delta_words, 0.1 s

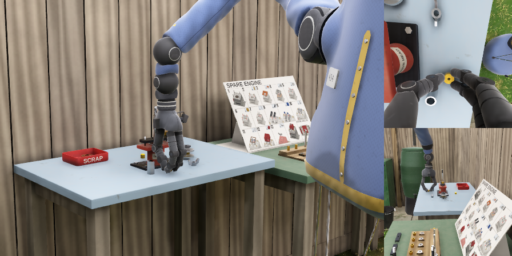R -73 492 1931, 2 100 -3, 64 -4 -77, 12, tips 0 -19 176, 15 14 178, -15 17 178. Base. Camera 1322, 0 19 98, 100 -1 0

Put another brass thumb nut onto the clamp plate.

R left 12 up 38 away 12 close 12t500508497i500494498m500494498 B500500500
